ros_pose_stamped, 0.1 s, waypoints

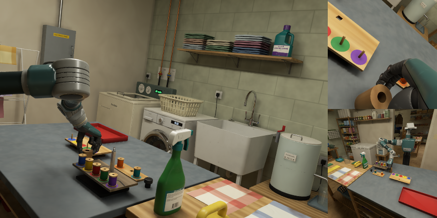R 567 -106 66, 0 0 -100, 100 -1 0, 37, tips 15 20 124, 24 72 125, 7 72 125, -10 43 56, -22 42 51. Base. Camera -45 -1072 454, 72 68 -15, 69 -71 15
pose: {position: {x: 0.5674, y: -0.1063, z: 0.0664}, orientation: {x: -0.711, y: -0.703, z: 0.000, w: 0.002}}
gripper: {position: 0.0373}
thumb: {thumb_x: 0.0153, thumb_y: 0.0198, thumb_z: 0.1244}
index: {index_x: 0.0240, index_y: 0.0722, index_z: 0.1251}
middle: {middle_x: 0.0065, middle_y: 0.0719, middle_z: 0.1251}
ring: {ring_x: -0.0104, ring_y: 0.0432, ring_z: 0.0556}
little: {little_x: -0.0219, little_y: 0.0418, little_z: 0.0509}
base: {forward: 0.0000, left: 0.0000, turn_left: 0.000}

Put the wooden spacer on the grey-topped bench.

pose: {position: {x: 0.5676, y: -0.1066, z: 0.0667}, orientation: {x: -0.714, y: -0.700, z: -0.001, w: 0.002}}
gripper: {position: 0.0406}
thumb: {thumb_x: 0.0152, thumb_y: 0.0178, thumb_z: 0.1244}
index: {index_x: 0.0243, index_y: 0.0744, index_z: 0.1253}
middle: {middle_x: 0.0065, middle_y: 0.0741, middle_z: 0.1252}
ring: {ring_x: -0.0107, ring_y: 0.0436, ring_z: 0.0553}
little: {little_x: -0.0212, little_y: 0.0410, little_z: 0.0516}
